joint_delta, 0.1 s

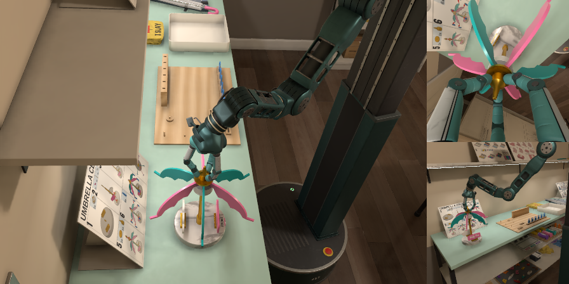R joints -24 36 86 -18 -81 -142, 601 215 278, 10 18 -98, -97 25 -5, 23, tips 0 -21 152, 17 10 152, -16 9 152. Torso joints 833. Base. Camera 881 903 1183, -27 -63 -72, -94 32 7

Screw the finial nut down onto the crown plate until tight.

R483506493438472578484t500528484i468480476m531482477 B500500500
